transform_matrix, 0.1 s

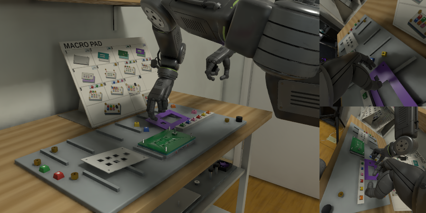R 392 -214 153, 0 0 -100, 50 87 0, 11, tips 15 23 90, 14 56 91, 6 36 62, -8 34 55, -18 33 50. L 507 -50 54, 1 -24 -97, 4 -97 24, 41, tips 13 -13 104, 20 -66 105, 5 -66 105, -8 -34 56, -18 -33 50. Base. Camera -41 673 361, 58 -76 -30, -79 -61 3
right matrix: -0.866 0.500 0.003 0.392 0.500 0.866 0.003 -0.214 -0.001 0.004 -1.000 0.153; gripper: 0.011; thumb: 0.015 0.023 0.090; index: 0.014 0.056 0.091; middle: 0.006 0.036 0.062; ring: -0.008 0.034 0.055; little: -0.018 0.033 0.050
left matrix: 0.999 0.044 0.012 0.507 0.045 -0.971 -0.237 -0.050 0.002 0.237 -0.971 0.054; gripper: 0.041; thumb: 0.013 -0.013 0.104; index: 0.020 -0.066 0.105; middle: 0.005 -0.066 0.105; ring: -0.008 -0.034 0.056; little: -0.018 -0.033 0.050
base: 0.000 0.000 0.000

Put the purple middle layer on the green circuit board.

right index: 0.014 0.057 0.091
left matrix: 0.999 0.044 0.012 0.507 0.045 -0.971 -0.237 -0.049 0.002 0.237 -0.972 0.041; index: 0.020 -0.065 0.105; ring: -0.008 -0.033 0.056
